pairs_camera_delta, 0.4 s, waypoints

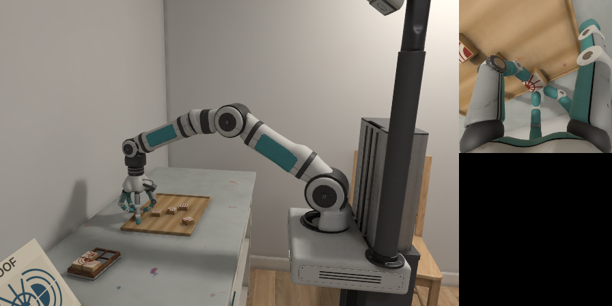R -351 223 1295, -1 97 23, -100 -3 5, 32, tips 0 -27 133, 98 -32 141, 13 19 132, -12 18 133, -98 -32 141. Base. Camera 566, 1 -97 -24

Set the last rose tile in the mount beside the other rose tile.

position x=-21 y=-35 z=-4 rotation rx=+3.9 ry=-3.4 rz=+8.3 grip=-15 thumb thumb_x=+0 thumb_y=+4 thumb_z=-3 index index_x=-4 index_y=+1 index_z=+2 middle middle_x=-1 middle_y=-2 middle_z=-2 ring ring_x=+1 ring_y=-4 ring_z=-2 little little_x=+4 little_y=+1 little_z=+2 | base forward=+0 left=+0 turn_left=+0.0
